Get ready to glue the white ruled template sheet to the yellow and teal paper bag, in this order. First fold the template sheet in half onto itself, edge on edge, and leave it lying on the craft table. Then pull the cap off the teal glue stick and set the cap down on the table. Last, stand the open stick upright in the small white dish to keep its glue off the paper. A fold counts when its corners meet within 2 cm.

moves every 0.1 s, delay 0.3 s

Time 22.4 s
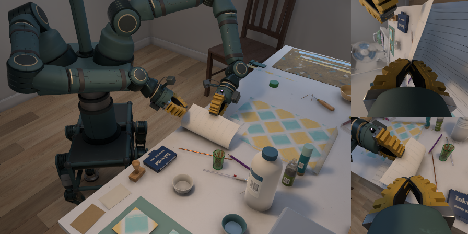C537 R507650467581557486483500401000e389601443 L536657469450543424527590533000e537572559

R524505511500505500500e530500517 L519513523496500504500
R511502505 L508506511
hold
R499500500 L499500499
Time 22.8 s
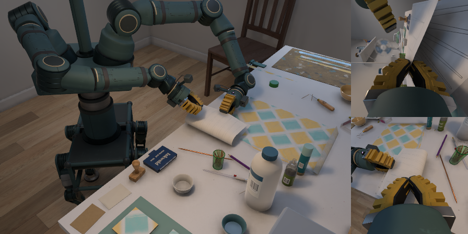C537 R522654474579558479473500404000e406605452 L548665483446518418512598514000e536595568

hold
hold
hold
L499500499
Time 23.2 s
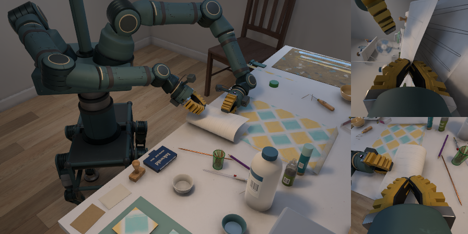C537 R523654474579558478473500404000e409605454 L549666485446517418511598513000e535598569

L500500499
L500500499
hold
hold
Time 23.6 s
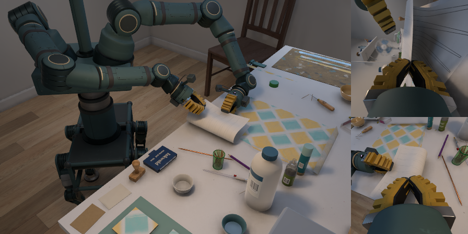C537 R523654474579558478473500404000e409605454 L548666484446517418511598514000e535598569

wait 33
R502516502e506500504 L503502508500499500500
R503531503e512502508 L506504515500497500500
R502534503e511504508 L508506519500496500500
R500530500e506509506 L507506518500496500500
R499527498e504509505 L503503511
